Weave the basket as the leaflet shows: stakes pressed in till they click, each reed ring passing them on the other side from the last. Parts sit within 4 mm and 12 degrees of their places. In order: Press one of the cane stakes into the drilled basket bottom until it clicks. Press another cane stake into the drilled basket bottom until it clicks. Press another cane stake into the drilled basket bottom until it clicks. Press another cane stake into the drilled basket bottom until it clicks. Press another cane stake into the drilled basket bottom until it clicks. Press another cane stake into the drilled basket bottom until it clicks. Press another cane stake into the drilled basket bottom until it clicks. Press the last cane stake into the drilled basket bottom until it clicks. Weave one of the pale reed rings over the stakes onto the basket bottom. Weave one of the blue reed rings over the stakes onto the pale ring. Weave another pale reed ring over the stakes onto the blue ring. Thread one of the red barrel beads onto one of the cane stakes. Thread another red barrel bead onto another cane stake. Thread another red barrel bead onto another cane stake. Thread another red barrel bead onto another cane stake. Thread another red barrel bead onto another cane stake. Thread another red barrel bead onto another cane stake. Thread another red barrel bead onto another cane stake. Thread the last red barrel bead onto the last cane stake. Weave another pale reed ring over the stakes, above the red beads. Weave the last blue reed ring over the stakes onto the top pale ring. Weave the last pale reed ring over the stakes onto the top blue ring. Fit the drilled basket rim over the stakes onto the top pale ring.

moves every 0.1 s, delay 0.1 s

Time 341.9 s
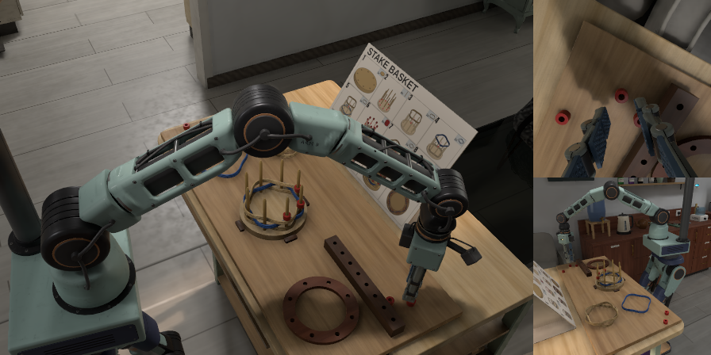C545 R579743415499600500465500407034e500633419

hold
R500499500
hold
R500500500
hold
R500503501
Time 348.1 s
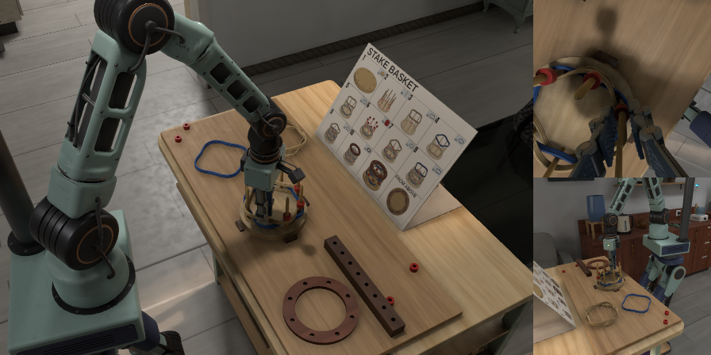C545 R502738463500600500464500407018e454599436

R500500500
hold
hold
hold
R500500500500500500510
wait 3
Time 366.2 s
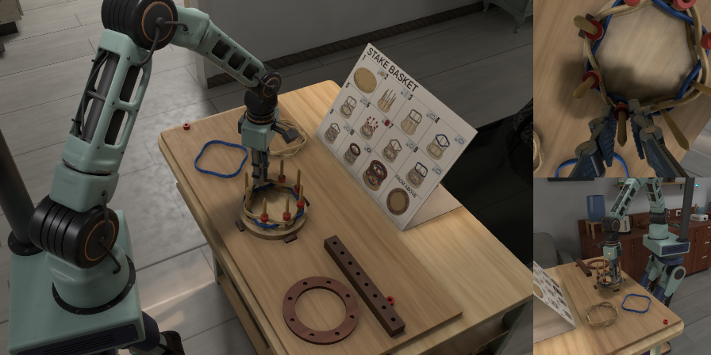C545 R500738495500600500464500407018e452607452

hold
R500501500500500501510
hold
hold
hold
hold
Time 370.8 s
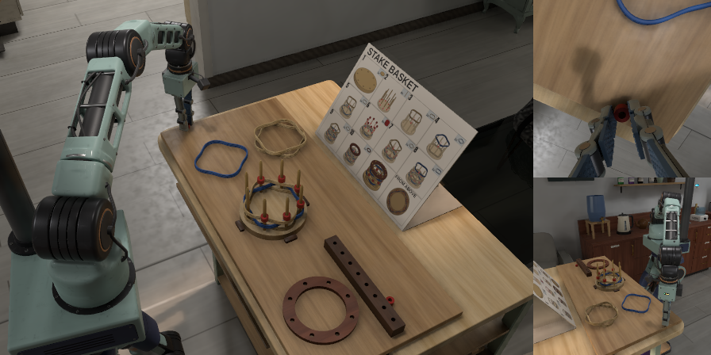C545 R445752564500600500465500406018e429646485

hold
hold
R500492500
R501484497
R509476484
R517474470
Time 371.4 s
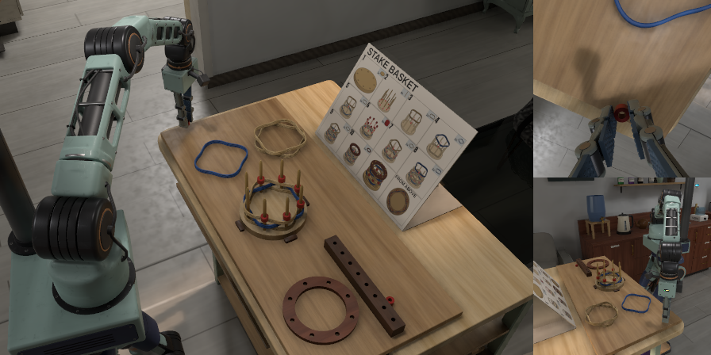C545 R446747563500600501465500406018e429643484

R523476460499500500500
R525481457
R527483455e505465475
R527482454
R527482455
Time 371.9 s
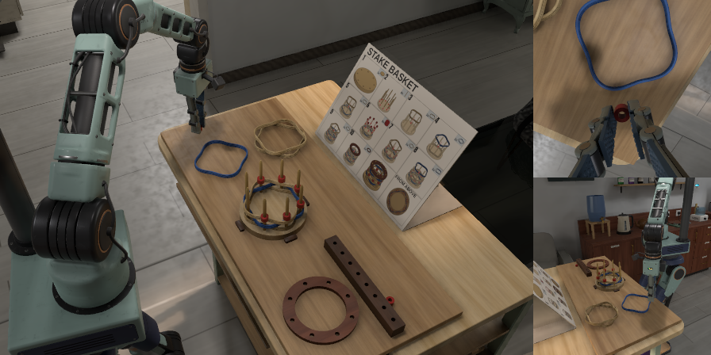C545 R459735541500600501465501406018e432621472

R527482456
R527482455
R527482455
R527482455
R527482455499500499500
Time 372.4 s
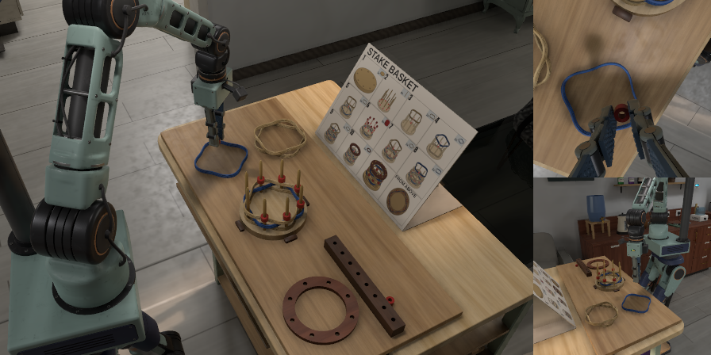C545 R473725516500600501464500407018e437606455

R527483456
R527483456
R526486457
R524490460
R518498470
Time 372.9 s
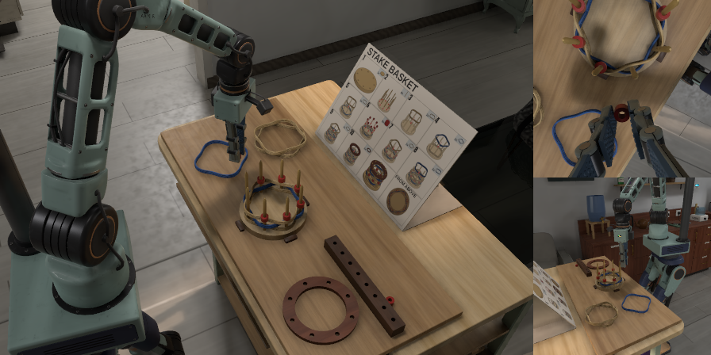C545 R487717492500600500464500407018e439596439

R511504481
R505505492
hold
R500500500500500500500
R500500501
R500501501
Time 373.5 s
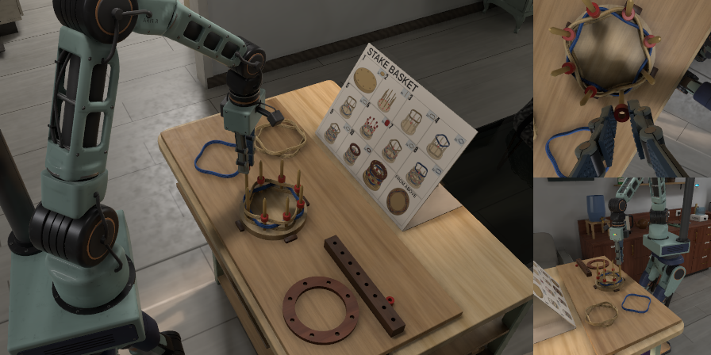C545 R491718485500600500465500407018e441595435

R500504501
R499506501
R499509500
R500510500
R500511500
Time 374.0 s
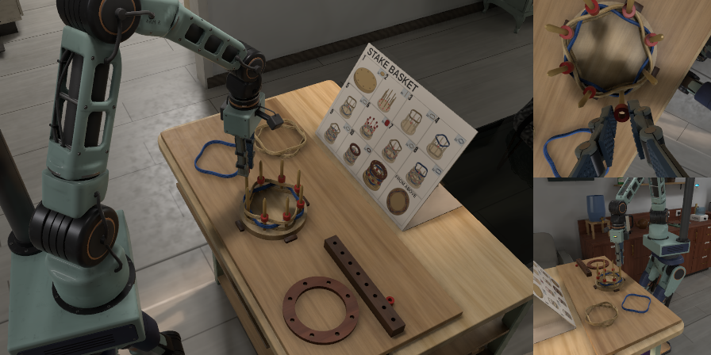C545 R491721485500600500465500407018e442595437

R500514500
R500521500
R500527501
R500528501
R500524500
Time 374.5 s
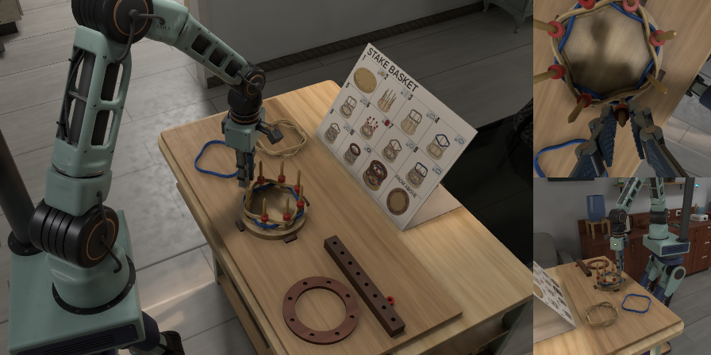C545 R491732485500600499464499407018e445599442

R500517500
R500510501501500500500
hold
R500501500
hold
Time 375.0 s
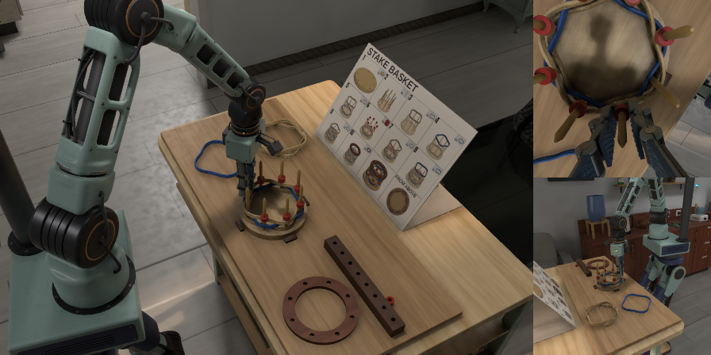C545 R491738485500600500465500406018e448602446

hold
R500500501500500500510
hold
hold
hold
hold
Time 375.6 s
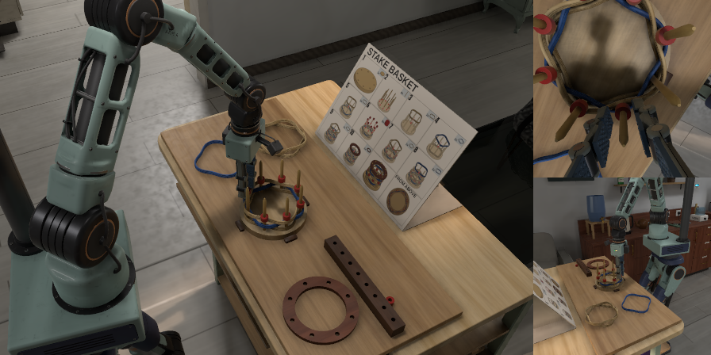C545 R491738485500600500465500406028e448602446

hold
R500487499
R500472499
R500458499
R502453498500499500506
R515463488500495500500
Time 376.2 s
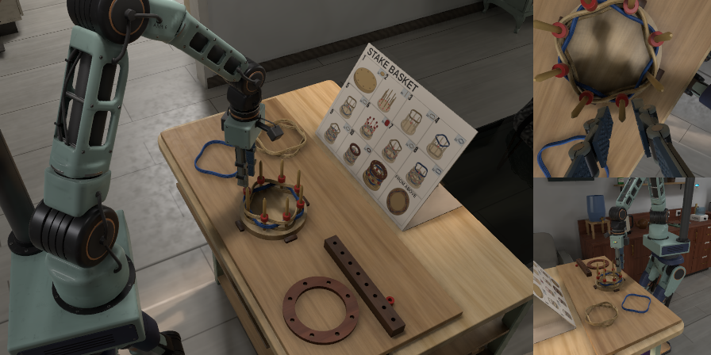C545 R491725485500600501465501406028e444598440

R529479475499491500500
R538491467499489500500
R539497466500489500500
R539500466500489500500
R540501466500489500500
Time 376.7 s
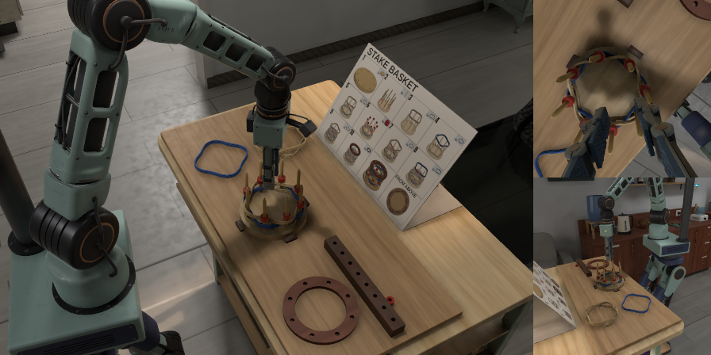C545 R508716470500600501481501402034e447594431

R540502466500489500500
R539505466500489499500
R538511467499489499500
R538515468499489499500
R538518468500489500500
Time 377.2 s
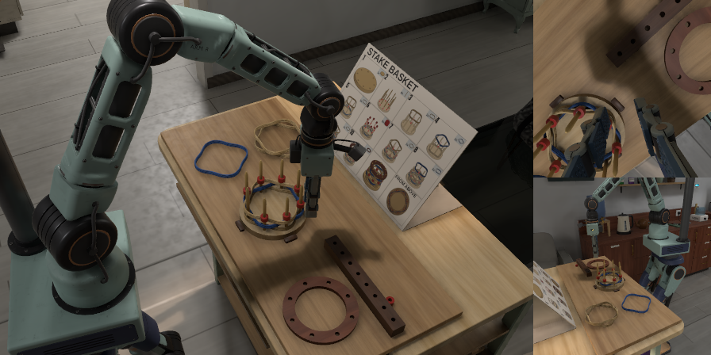C545 R529720452500600500502500400034e459598428

R536519469500489499500
R536520469500489499500
R536519469500489499500
R537519468500489499500e530521491
R537519468500489499500e529522490
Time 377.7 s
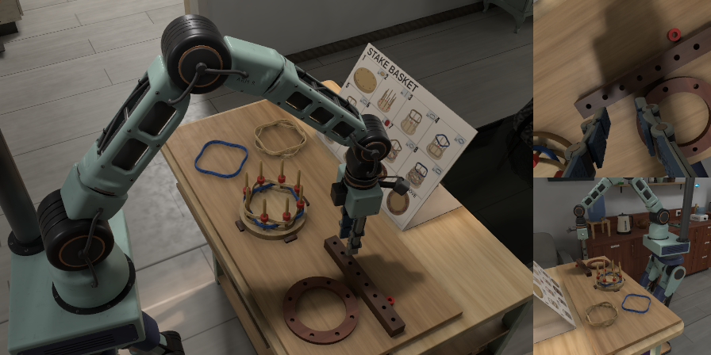C545 R549730435499600500523500403034e476607425

R537519469501489499500e529523487
R536519469501490499500e528524484
R531518473500491499500
R523516480500493499500
R516514486500494498500
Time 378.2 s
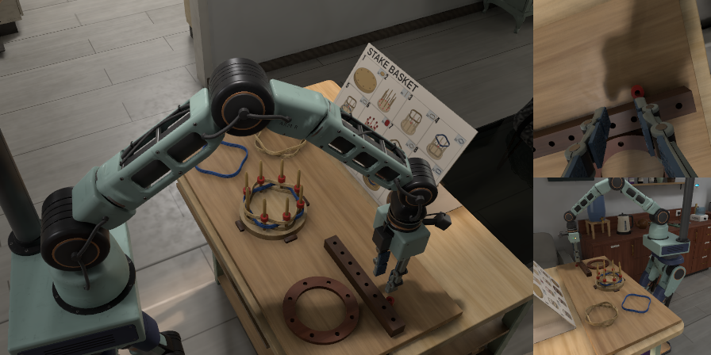C545 R567740419499600500541501409034e492621417

R510511492500496498500
R505506497
hold
hold
R499500500
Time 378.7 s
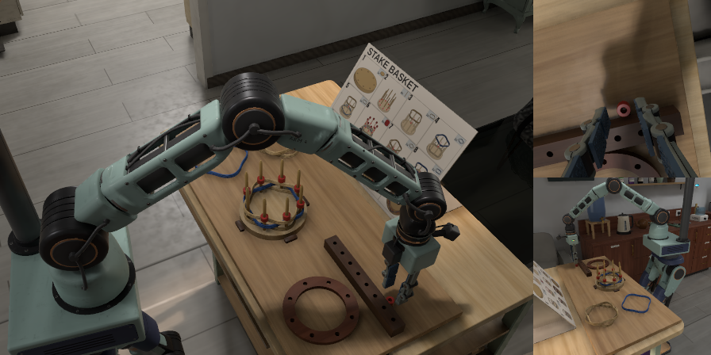C545 R570744416500600500546500411034e497626415

R499501500
R499506499
R498512499
R499516499
R500517500
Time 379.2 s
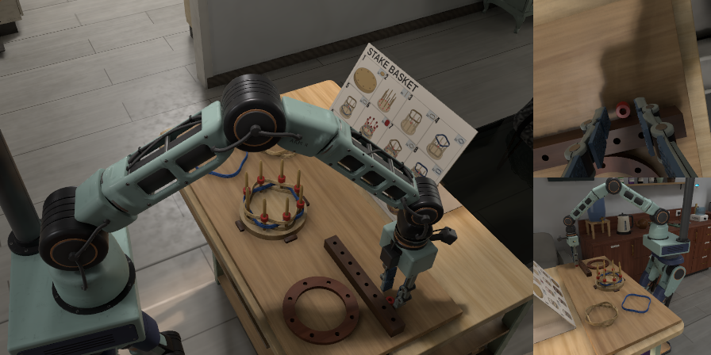C545 R570747415500600500546500411034e497626415

R500512500
hold
hold
R500499500500500500466
hold
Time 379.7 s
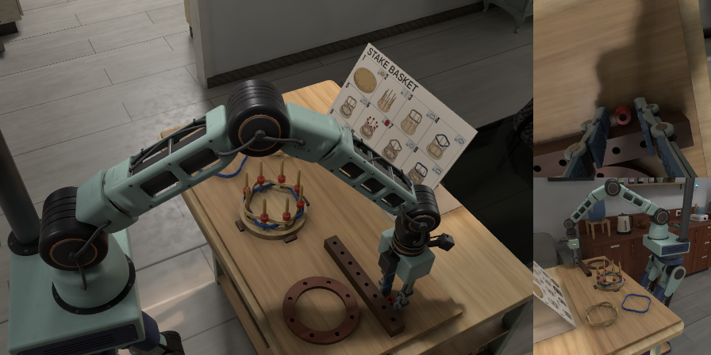C545 R570751415500600500546500411034e499629415

hold
hold
hold
hold
hold
